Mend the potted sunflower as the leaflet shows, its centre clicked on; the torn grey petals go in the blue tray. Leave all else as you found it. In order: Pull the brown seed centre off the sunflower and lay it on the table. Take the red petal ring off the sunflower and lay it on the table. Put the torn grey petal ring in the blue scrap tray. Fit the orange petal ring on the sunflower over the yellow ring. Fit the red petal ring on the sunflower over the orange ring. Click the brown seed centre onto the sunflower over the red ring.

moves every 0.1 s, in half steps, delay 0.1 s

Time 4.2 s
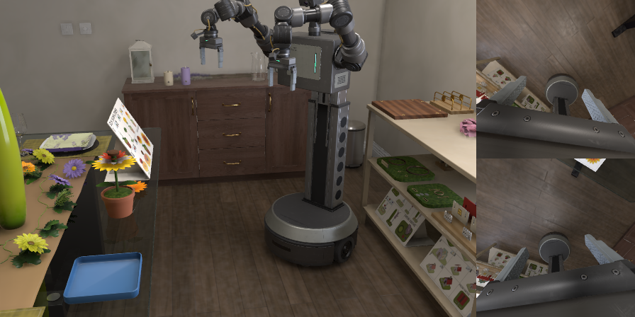C522 R468606805500600500429500571110e503547858 L545618740500600500429500571110e604544762

hold
B503500503
B511500512
B521500523
R498504492 L498504492 B532501535
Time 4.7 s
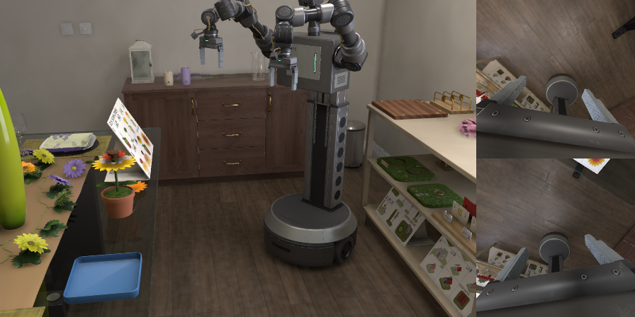C522 R468606795500600500426500568110e501547851 L547618734500600500426500568110e605544759

B541502545
R500504490 L500504492 B550502553
B555503558
L502500500 B560504565
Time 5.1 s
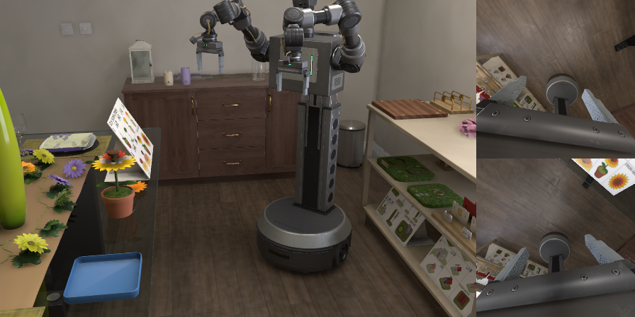C522 R470606761500600500417500556110e495547819 L557618712500600500417500556110e612544745

B564504569
R503500495 B564504567
B564504568
B561504565
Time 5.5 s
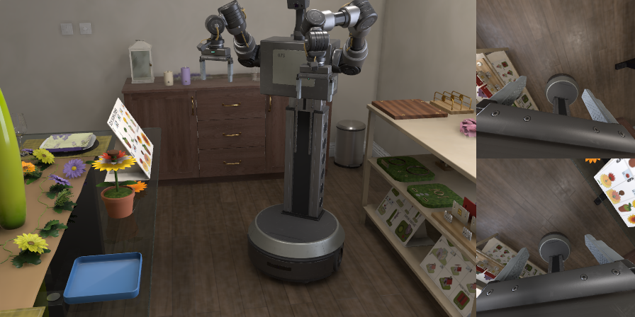C522 R483607707500600500407500535110e494547775 L580619680500600500406500535110e624544727

B555503558
B550503553
B542502546
B532502534
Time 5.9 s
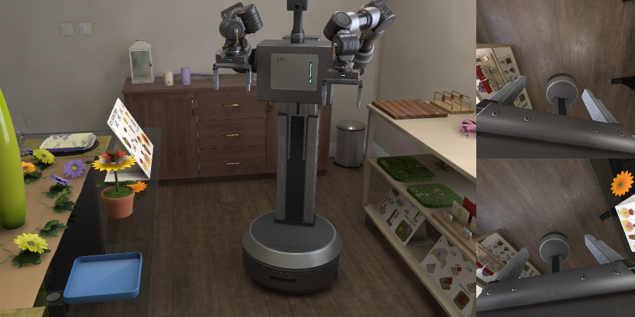C522 R499607675500600501402500521110e499547742 L599619663500600500402500521110e635544716

R499496506 B523501524
R498496509 L497496507 B513501512
R494496509 L495496507 B506501501
B506501493
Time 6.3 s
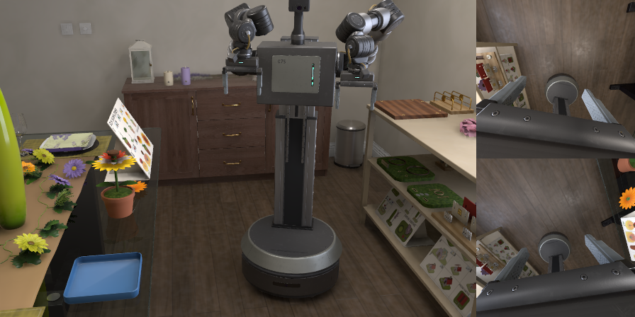C522 R502606668500600500402500518110e501547732 L602619659500600500402500518110e638544712

B513500484
B521500475
L496506489 B529500466
B535499456
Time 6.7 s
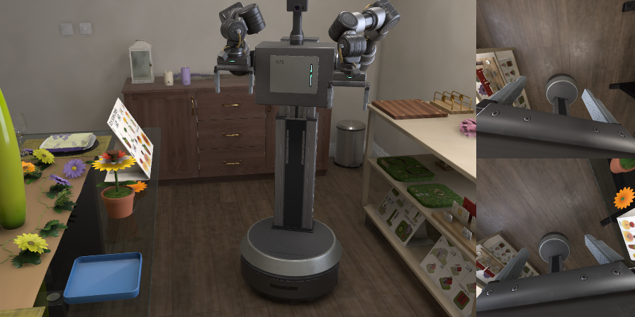C522 R492606665500600500403500524110e494547728 L591618650500600500403500524110e630544699

R494502499 B542498447
L493498504 B548498441
B552497437
B558496428
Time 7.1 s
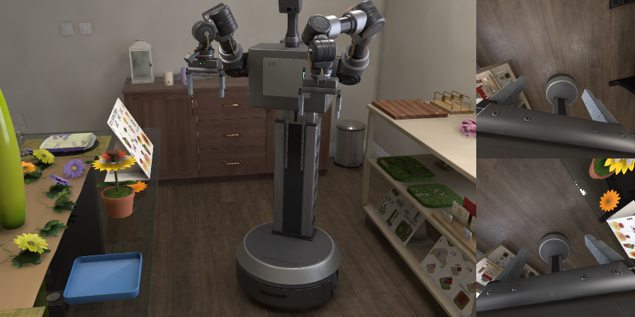C522 R458606661500600500409500542110e475547723 L551618626500600500409500542110e604544671

B561496425
R494504499 B564495423
B567495420
B568494420
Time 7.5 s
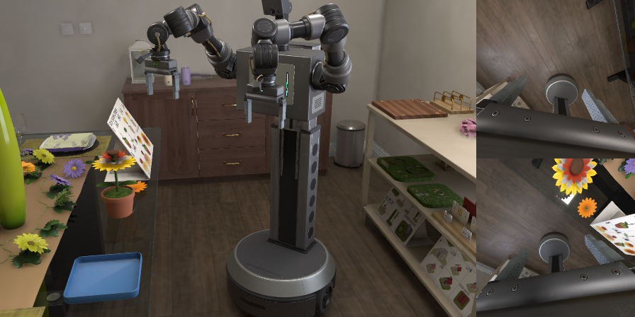C522 R422606662500600500420500560110e448547720 L507619609500600500420500560110e562544640

B569494419
L498498502 B569494420
B567495424
B566495424
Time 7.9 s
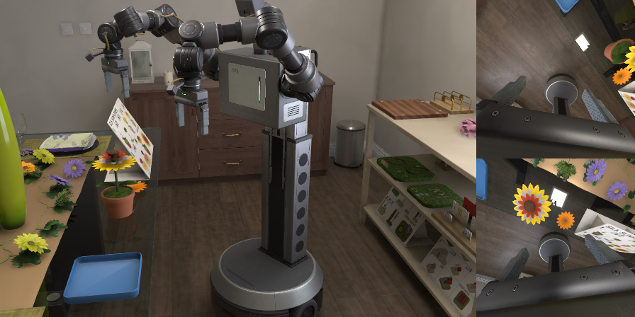C522 R376606676500600500439500579110e420547724 L443619602500600500439500579110e511544619

B563495427
B560495431
L501498504 B555496438
B551496443
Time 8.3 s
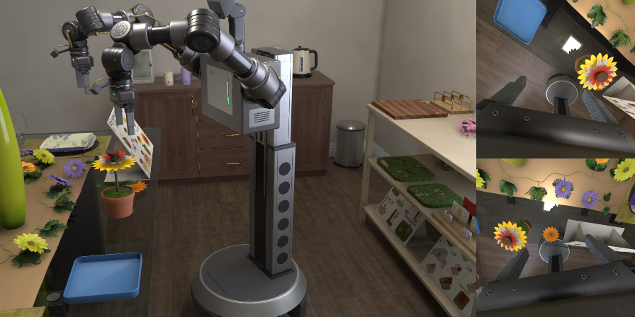C522 R344607695500600500457500590110e397547733 L394619609501600500457500590110e463544611

R504498499 B544497450
L506496501 B538497457
R506496499 B532498464
B526498473
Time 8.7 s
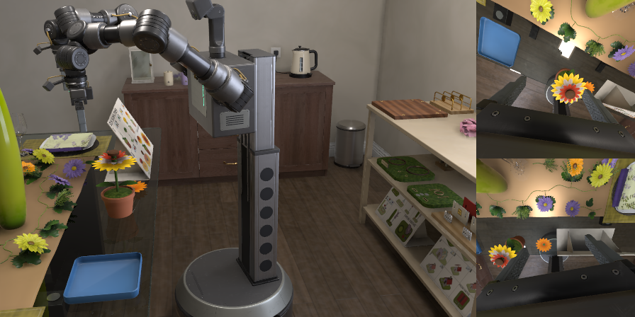C522 R327606710500600500469500595110e383547741 L366618618500600500469500595110e431544611

B519499481
L504500497 B510499490
R507496496 L507498496
hold
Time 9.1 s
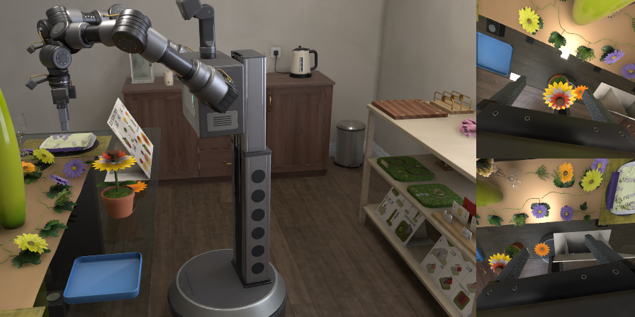C522 R323606712500600500471500596110e379547743 L360619619500600500471500596110e423544611

hold
hold
hold
hold
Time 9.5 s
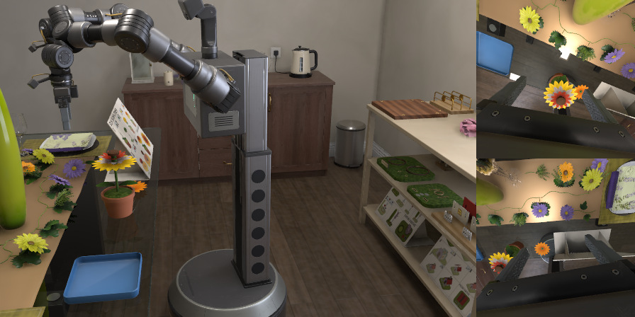C522 R323606713500600500472500596110e379547743 L360618620500600500472500596110e423544611

hold
hold
L507502505500506500460 B500500500
L510506510500514500460
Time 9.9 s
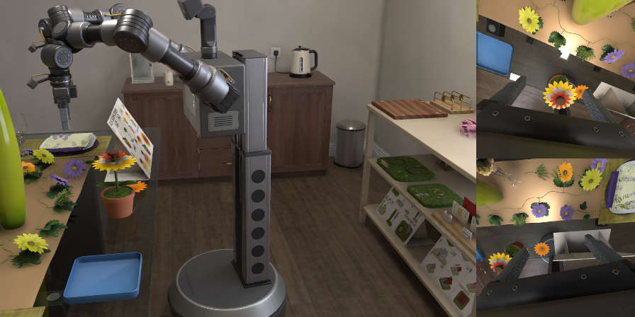C522 R323606713500600500472500596110e379547743 L360619620500600500474500597106e423544611

L515510513500524500460
L520512516500532500460
L524514519500536500473
L527516521500538500500
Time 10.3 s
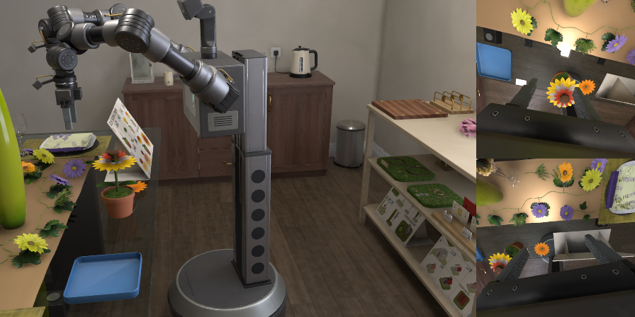C522 R323606713500600500472500596110e379547743 L364621623500600500493500600058e425543608

L527516521500538500500
L524516519500538500500
L524514519500538500500e513494493
L525514521502538500500e513492495
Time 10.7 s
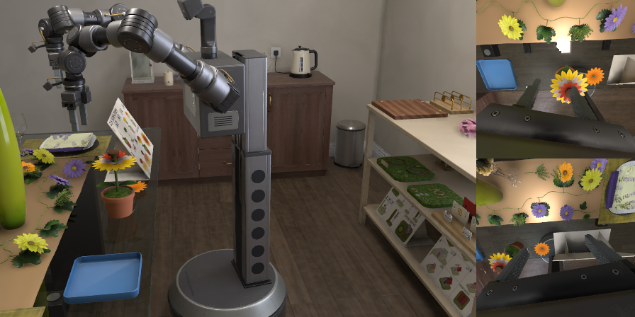C522 R323606713500600500472500596110e379547743 L370625628500600499524500597057e428543606

L525514521500538500500
L524514519500538500500
L524516519500538500500
L524516519500538500500
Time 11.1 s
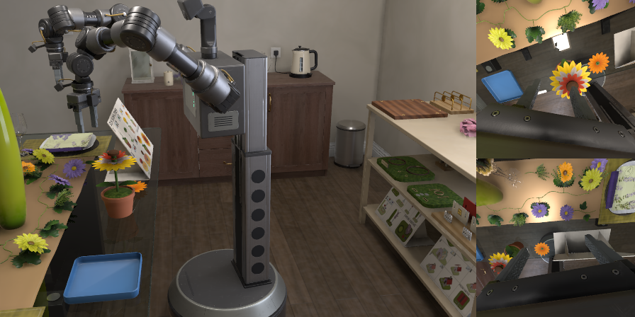C522 R323606713500600500472500596110e379547743 L375628632500600500549500587057e430542604

L524514519500540500500
L524514519500540500500
L524514519500538500500
L525516521502538500500
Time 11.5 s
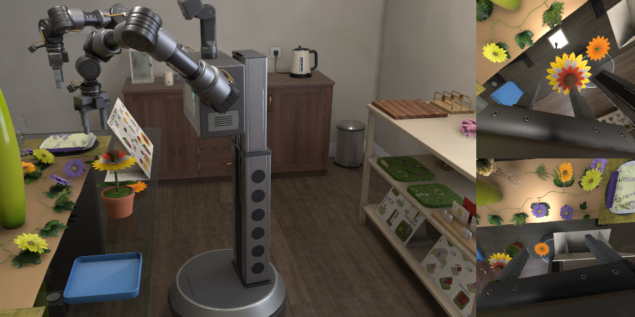C522 R323606713500600500472500596110e379547743 L379631636499600499569501573057e431542603

L525516521502538500500e504496501
L524516519500536500500
L524514519500536500500
L524514519500534500500
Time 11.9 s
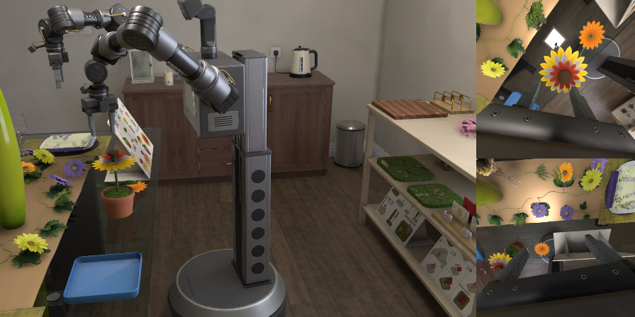C522 R323606713500600500472500596110e379547743 L385634640500600500587500549057e431541603

L518518517500526500500
L513522512500518500500
L508530507500512498500
L503532504
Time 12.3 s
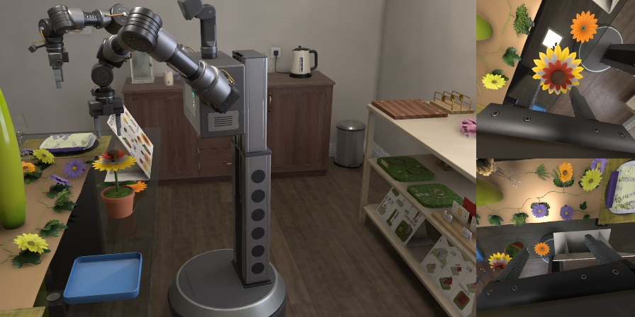C522 R323606713500600500472500596110e379547743 L387639642500600500592500538057e430543603

L502522502
L500508500
hold
hold
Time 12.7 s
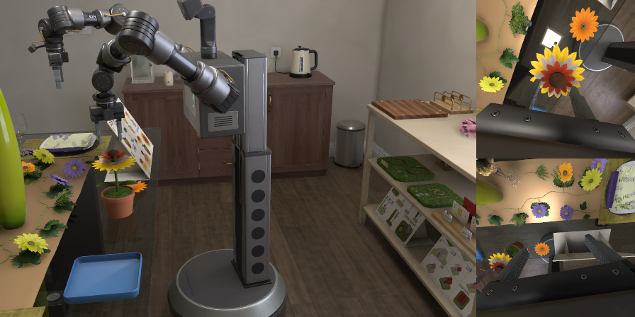C522 R323606713500600500472500596110e379547743 L387641642500600500592500538057e428545603

hold
hold
L506516499
L510534498
L512548498e484522491
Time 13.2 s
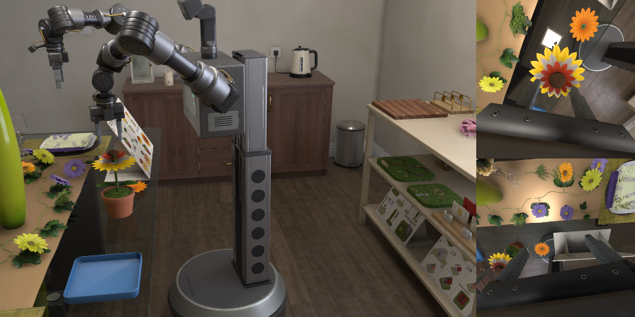C522 R323606713500600500472500596110e379547743 L388643642500600500592500538057e427546602

L507550496e482524493
L504542499e483522495
L500528500e487516497
L500514500
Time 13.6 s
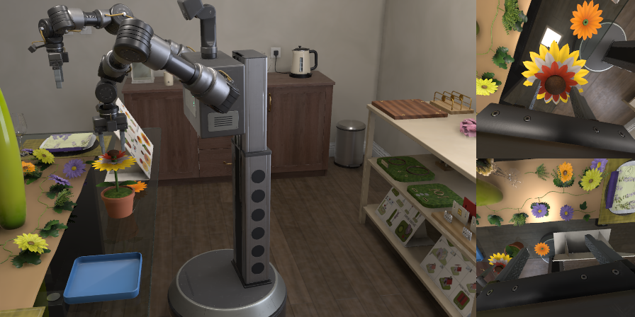C522 R323606713500600500472500596110e379547743 L389653642500600500592500538057e424551601

hold
hold
L500498500500500502468
hold
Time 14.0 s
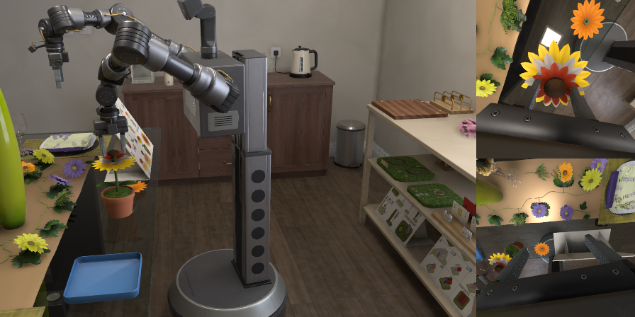C522 R323606713500600500472500596110e379547743 L389654642500600500592500538057e423551601

L500500500500500500500
hold
hold
L502500502
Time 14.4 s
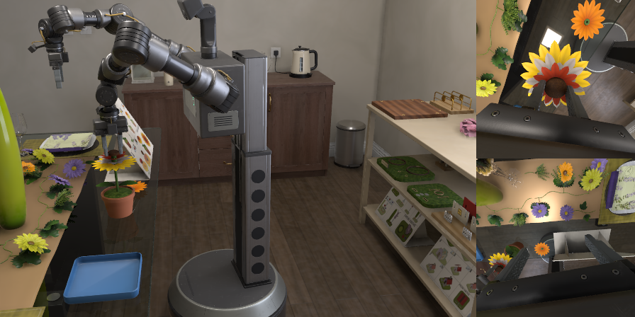C522 R323606713500600500472500596110e379547743 L389654642500600500592500538039e423551601

hold
L502496502
L502492502
L500484502
L500478502
hold
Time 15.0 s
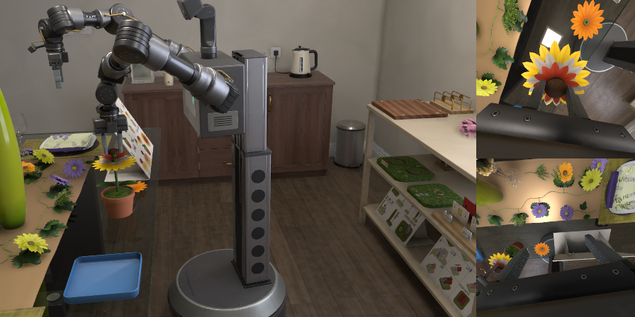C522 R323606713500600500472500596110e379547743 L389651642500600500592500538039e424550601

L502494500
hold
hold
hold
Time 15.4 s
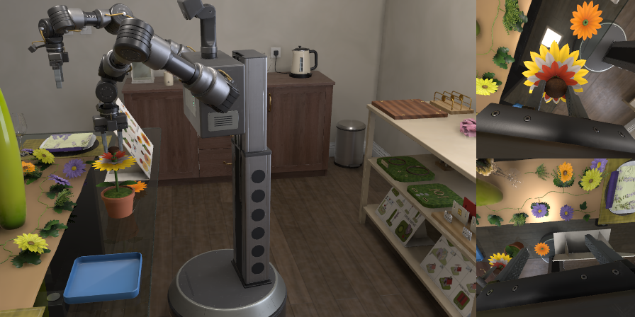C522 R323606713500600500472500596110e379547743 L389651642500600500592500538039e425549601

L500500502
hold
hold
L500482498
L501464494
